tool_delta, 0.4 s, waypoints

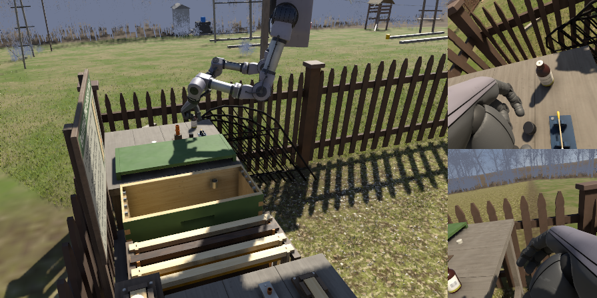R -157 656 1980, -1 70 -71, -100 -8 -6, 48, tips 15 15 124, 23 79 125, 5 78 125, -11 40 66, -27 37 60. L -157 689 1615, 23 97 -8, 71 -22 -67, 23, tips 15 -20 108, 23 -74 110, 5 -44 74, -11 -40 66, -27 -38 59. Base. Camera 783, 0 47 88, 100 1 0

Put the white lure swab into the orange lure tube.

R500500500500500500499t500499500i500500500m500500500r500500500l500500500 L503505512497505466483t500488500i498511500m500500500r500500500l500500500 B500500500
